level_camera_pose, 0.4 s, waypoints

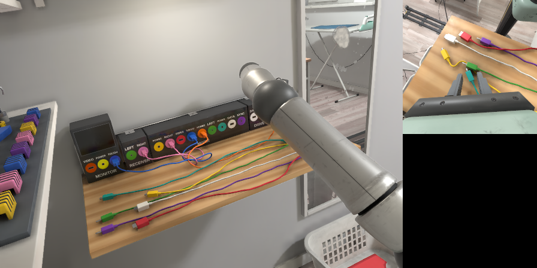R 218 442 929, 40 87 -30, -59 0 -81, 34. Base. Camera 482, -6 40 91, 99 15 0
R554610482540587470441500419034 B500500500

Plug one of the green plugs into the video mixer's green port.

R556610481545587478456500410019
